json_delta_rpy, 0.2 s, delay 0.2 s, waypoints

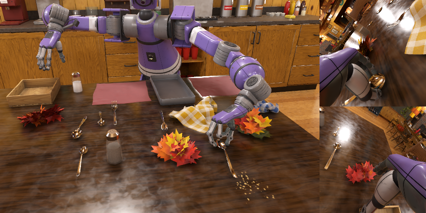R 497 -297 950, 0 0 -100, 100 0 0, 96, tips 15 -12 123, 21 106 124, 4 106 125, -13 107 122. L 650 432 771, 28 -1 -96, -48 87 -15, 35, tips 15 -21 124, 24 -70 125, 6 -71 125, -10 -40 66. Base. Camera 1397 418 1258, -87 -24 -44, -26 97 0

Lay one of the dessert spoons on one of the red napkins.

{"right": {"position": {"x": 0.0, "y": 0.1, "z": 0.0}}, "left": {"position": {"x": 0.9, "y": 0.3, "z": -1.0}, "grip": 0.23, "thumb": {"thumb_x": 0.8, "thumb_y": -11.2, "thumb_z": -1.8}, "index": {"index_x": -0.9, "index_y": 5.2, "index_z": -0.8}, "middle": {"middle_x": 0.0, "middle_y": 5.4, "middle_z": -1.0}, "ring": {"ring_x": 0.0, "ring_y": 0.0, "ring_z": -3.0}}, "base": {"forward": -0.3, "left": 0.0, "turn_left": 0.0}}
